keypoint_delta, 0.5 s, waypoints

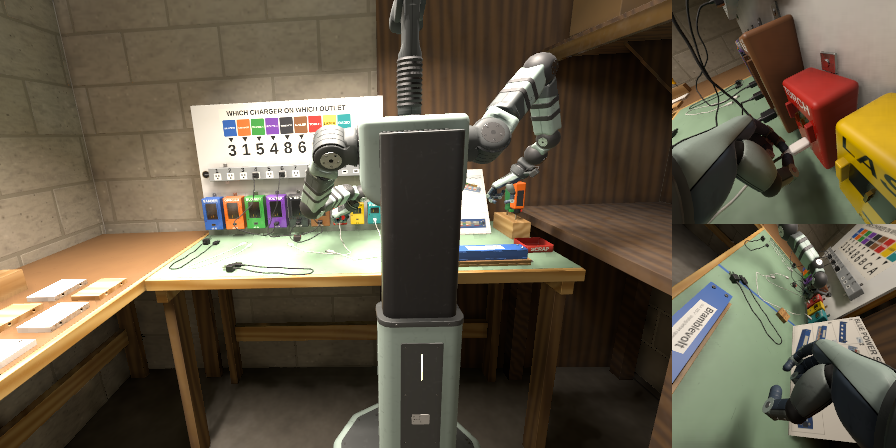R 587 272 1213, 0 100 0, -89 0 46, 14, tips 14 21 90, 14 58 91, 5 37 62, -9 33 55. L 0 390 1490, 2 88 47, 100 0 -4, 0, tips 14 -32 90, 16 -46 92, 6 -37 54, -8 -34 49. Base. Camera 447, -1 25 97, 100 5 0

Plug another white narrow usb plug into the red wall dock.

R501501502495500502504500498t500499500i500499500m500500500r500500500 L500501500504498503495498504t500505500i499494499m500501506r500500504 B500500500
